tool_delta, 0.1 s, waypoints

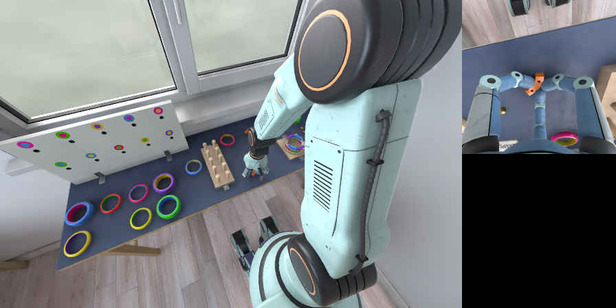R 100 639 328, 0 100 0, -95 0 31, 10, tips 0 -17 132, 9 7 131, -9 7 131. Base. Camera 640, 0 83 56, 100 0 0

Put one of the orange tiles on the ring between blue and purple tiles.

R500500485500500500490t500505496i498495498m501495498 B500501500
